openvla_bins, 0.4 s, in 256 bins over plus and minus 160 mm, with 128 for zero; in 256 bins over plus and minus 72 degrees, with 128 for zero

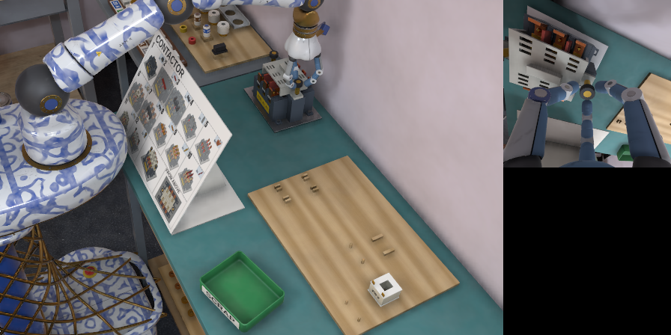R 124 -230 1615, -4 69 72, 33 69 -64, 29, tips 0 -23 147, 20 11 147, -20 11 147. Base. Camera 2006, 4 -68 -73

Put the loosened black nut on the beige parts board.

128 128 128 128 128 128 48 128 130 128 126 127 128 129 127 128 128 128 128
